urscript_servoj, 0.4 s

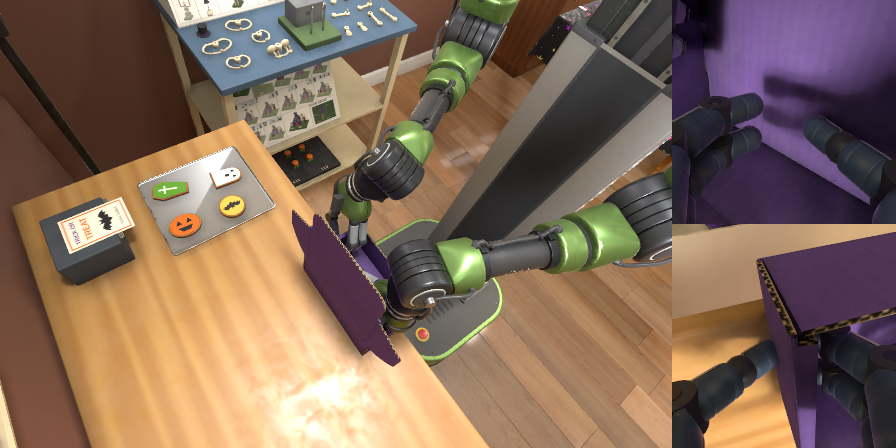R joints -27 -10 96 -30 -87 -54, 416 -100 813, 27 23 -93, -1 97 24, 4, tips 0 -10 142, 12 10 144, -12 11 145. L joints -22 1 83 -7 -84 -62, 455 10 809, 10 -55 -83, -4 83 -56, 25, tips 0 21 145, 12 -21 147, -12 -21 147. Torso joints 734. Base. Camera 680 145 1486, -36 -37 -86, -82 56 11
servoj([-0.4667, -0.1808, 1.6808, -0.5180, -1.5207, -0.9477]) # right
rq_move(248) # right
set_thumb([0.000, -0.010, 0.142]) # right
set_index([0.012, 0.010, 0.144]) # right
set_middle([-0.012, 0.011, 0.145]) # right
servoj([-0.3857, 0.0239, 1.4531, -0.1211, -1.4668, -1.0828]) # left
rq_move(205) # left
set_thumb([0.000, 0.021, 0.145]) # left
set_index([0.012, -0.021, 0.147]) # left
set_middle([-0.012, -0.021, 0.147]) # left
set_torso([0.734])
set_base([0.000, 0.000, 0.0000])

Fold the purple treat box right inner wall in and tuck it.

servoj([-0.3731, -0.2145, 1.7275, -0.4011, -1.4415, -1.0235]) # right
rq_move(255) # right
set_thumb([0.000, 0.010, 0.131]) # right
set_index([0.012, -0.002, 0.139]) # right
set_middle([-0.012, -0.009, 0.135]) # right
servoj([-0.3834, 0.0232, 1.4244, -0.1228, -1.4420, -1.0825]) # left
rq_move(136) # left
set_thumb([0.000, 0.055, 0.148]) # left
set_index([0.012, -0.022, 0.147]) # left
set_middle([-0.012, -0.022, 0.147]) # left
